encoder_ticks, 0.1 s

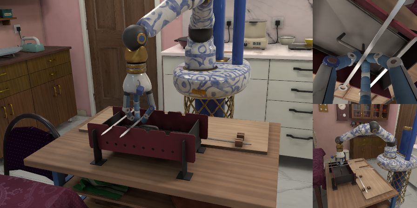R joints -20 57 -44 78 42 61 58, 620 -57 127, 2 0 -100, 1 -100 0, 10, tips 0 -17 147, 9 7 145, -8 7 146. Torso joints 584. Base. Camera 1452 349 482, -88 -36 -32, -37 93 -4
1824,2692,1547,2936,2522,2738,2710,10,0,-17,147,9,7,145,-8,7,146,584,0,0,2048

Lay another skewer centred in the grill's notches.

1824,2692,1547,2936,2522,2738,2710,23,0,-22,146,16,10,146,-17,11,147,584,0,0,2048
